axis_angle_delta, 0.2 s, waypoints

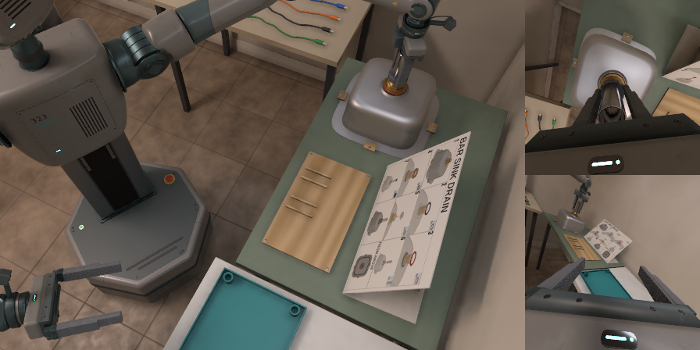R 564 -85 244, 33 93 -14, 88 -25 41, 128. L 401 850 171, 0 0 -100, 86 -51 0, 53. Base. Camera 968 45 1194, -43 25 -87, 54 84 -2

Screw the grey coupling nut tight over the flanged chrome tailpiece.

right position: 0.0 0.0 0.0; rotation: 0.49 -0.87 0.00 0.1
left position: 0.1 0.2 0.0; rotation: 0.00 -0.01 -1.00 58.4; gripper: 4.4
base: 0.0 0.0 0.0
